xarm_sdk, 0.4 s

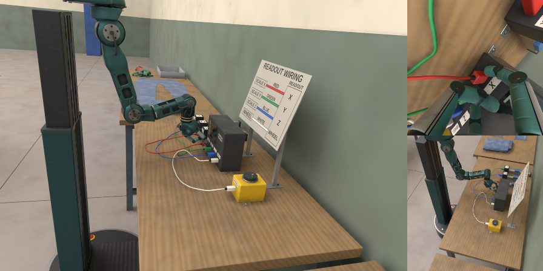R 514 74 45, 63 3 -77, 77 0 64, 40, tips 0 29 107, 24 14 153, -24 14 153. Base. Camera 173 -1224 620, 24 90 -37, 97 -22 9
arm.set_servo_cartesian([514.1, 74.3, 44.9, 140.5, -1.5, 91.2])
arm.set_gripper_position(228)
arm.move_thumb(0.0, 29.0, 107.0)
arm.move_index(24.1, 13.9, 152.9)
arm.move_middle(-23.9, 13.8, 152.6)
base.move(0.0, 0.0, 0.0)

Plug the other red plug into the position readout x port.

arm.set_servo_cartesian([474.8, 74.3, 91.8, 134.7, 0.0, 91.2])
arm.set_gripper_position(330)
arm.move_thumb(0.0, -36.6, 152.0)
arm.move_index(35.2, 20.5, 153.0)
arm.move_middle(-34.5, 20.2, 152.7)
base.move(0.1, 0.0, 0.0)
